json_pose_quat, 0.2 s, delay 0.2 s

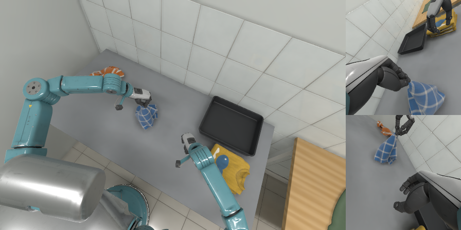R 513 -228 932, 1 0 -100, 82 57 0, 34, tips 15 22 124, 21 71 125, 4 72 125. L 596 51 985, 4 -4 -100, -71 71 -6, 0, tips 12 -44 123, 22 -46 124, 4 -49 125. Base. Camera 250 -228 1692, 45 16 -88, 45 -89 7
{"right": {"position": [0.513, -0.228, 0.932], "rotation": [0.002, 0.462, 0.887, 0.001], "gripper": 0.034, "thumb": [0.015, 0.022, 0.124], "index": [0.021, 0.071, 0.125], "middle": [0.004, 0.072, 0.125]}, "left": {"position": [0.596, 0.051, 0.985], "rotation": [0.013, -0.383, 0.923, -0.026], "gripper": 0.000, "thumb": [0.012, -0.044, 0.123], "index": [0.022, -0.046, 0.124], "middle": [0.004, -0.049, 0.125]}, "base": [0.000, 0.000, 0.000]}

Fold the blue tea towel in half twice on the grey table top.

{"right": {"thumb": [0.015, 0.021, 0.124]}, "left": {"position": [0.563, 0.052, 0.946], "rotation": [0.004, -0.383, 0.924, -0.004], "thumb": [0.019, -0.068, 0.111], "index": [0.018, -0.028, 0.115], "middle": [0.005, -0.040, 0.119]}}
